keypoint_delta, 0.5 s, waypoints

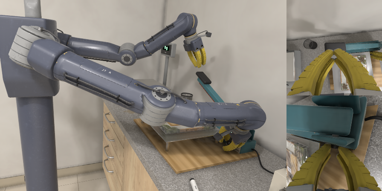R 395 441 804, 2 82 57, 31 54 -78, 17. L 317 146 1103, 46 87 18, 37 0 -93, 0. Camera 479, 2 29 96, 100 -7 0

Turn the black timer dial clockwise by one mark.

R502502500493490514502508491 L500500500
